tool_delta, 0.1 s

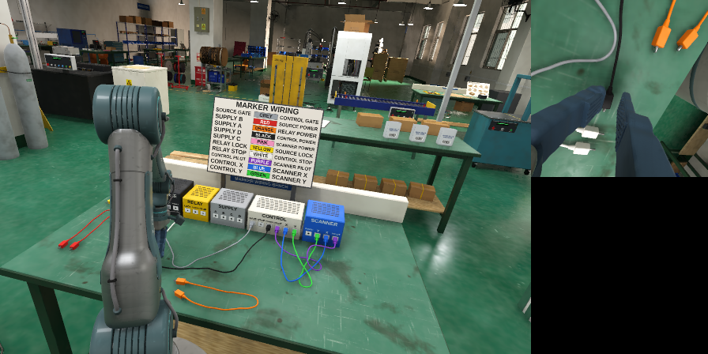R -299 641 730, -3 96 -28, -9 -28 -96, 21. Base. Camera 1481, 3 41 91, 100 -8 0

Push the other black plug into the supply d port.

R499496514500500500500 B500500500
